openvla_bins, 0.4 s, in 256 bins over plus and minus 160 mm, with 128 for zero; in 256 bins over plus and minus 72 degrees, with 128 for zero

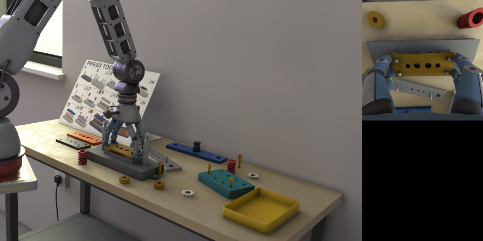R -182 88 1393, -8 97 23, -78 -21 59, 126, tips 18 -71 147, 18 71 147, -18 71 146, -18 -71 146. Camera 1308, 8 -97 -25

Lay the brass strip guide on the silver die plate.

128 131 129 128 128 128 225 128 128 128 128 128 128 128 128 128 128 128 128
